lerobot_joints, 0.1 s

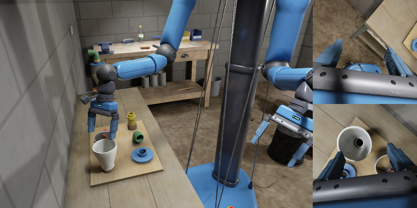R joints 2 22 73 6 -76 161, 638 -208 165, 32 9 -94, 29 -96 0, 94. L joints 35 -12 120 28 -89 153, 423 324 229, 52 -22 -83, -2 -97 25, 94. Torso joints 827. Base. Camera 980 416 615, -65 -62 -44, -68 73 -3
{"right_j1.pos": 1.6, "right_j2.pos": 21.5, "right_j3.pos": 73.1, "right_j4.pos": 6.0, "right_j5.pos": -76.2, "right_j6.pos": 161.2, "right_grip.pos": 100, "left_j1.pos": 34.7, "left_j2.pos": -11.7, "left_j3.pos": 120.0, "left_j4.pos": 28.4, "left_j5.pos": -88.5, "left_j6.pos": 152.6, "left_grip.pos": 100, "t1.pos": 827.3, "forward.pos": 0.0, "left.pos": 0.0, "turn_left.pos": 0.0}

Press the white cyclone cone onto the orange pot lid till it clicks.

{"right_j1.pos": -1.0, "right_j2.pos": 24.5, "right_j3.pos": 66.9, "right_j4.pos": 6.4, "right_j5.pos": -72.6, "right_j6.pos": 160.9, "right_grip.pos": 100, "left_j1.pos": 34.7, "left_j2.pos": -11.7, "left_j3.pos": 120.1, "left_j4.pos": 28.4, "left_j5.pos": -88.5, "left_j6.pos": 152.6, "left_grip.pos": 100, "t1.pos": 827.3, "forward.pos": 0.0, "left.pos": 0.1, "turn_left.pos": 0.0}
